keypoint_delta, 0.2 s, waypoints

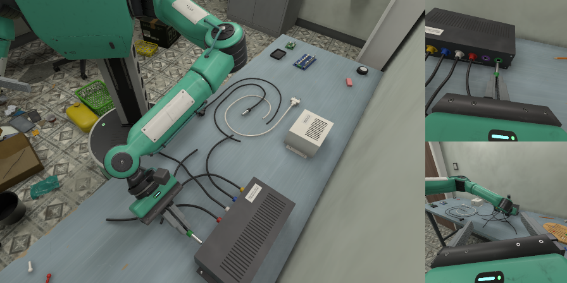R -439 358 370, 98 7 -18, -16 -20 -97, 110. L -50 555 166, 62 63 -48, -61 0 -79, 5. Camera 602, 3 80 60, 100 -3 0

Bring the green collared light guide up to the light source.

R500500500 L504498496503500503497500495
